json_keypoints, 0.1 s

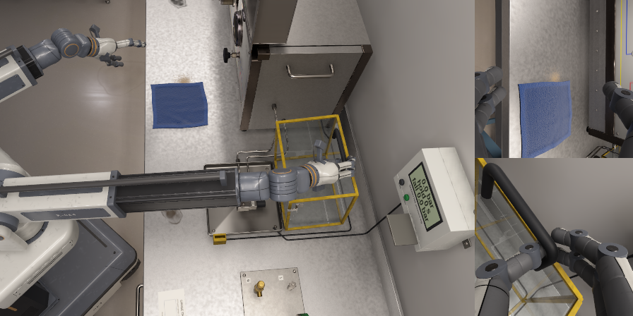R 699 -752 1178, 87 -32 -38, -1 -77 64, 0, tips 0 -11 145, 12 5 145, -12 4 144. L 655 48 1025, 75 -15 -64, 48 -54 69, 106, tips 0 62 145, 12 -61 147, -12 -61 147. Camera 76 -786 2111, 41 24 -88, 63 -77 8
{"right": {"points": [594.9, -713.8, 1223.5, 699.0, -744.8, 1171.5, 698.9, -760.2, 1184.2], "thumb": [0.0, -10.9, 145.3], "index": [11.5, 5.3, 144.5], "middle": [-11.5, 4.1, 143.9]}, "left": {"points": [564.8, 66.5, 1101.6, 685.2, 14.2, 1068.0, 624.7, 82.0, 981.1], "thumb": [0.0, 62.1, 145.5], "index": [11.5, -60.9, 146.6], "middle": [-11.5, -60.6, 147.1]}}

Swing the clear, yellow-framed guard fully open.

{"right": {"points": [615.7, -721.4, 1212.7, 717.3, -763.2, 1163.4, 715.2, -778.5, 1176.2], "thumb": [0.0, -8.8, 143.9], "index": [11.5, 7.4, 145.7], "middle": [-11.5, 5.7, 143.9]}, "left": {"points": [564.5, 67.4, 1101.6, 685.0, 15.0, 1068.2, 624.4, 82.8, 981.0], "thumb": [0.0, 61.6, 146.2], "index": [11.5, -60.6, 147.2], "middle": [-11.5, -60.9, 147.0]}}
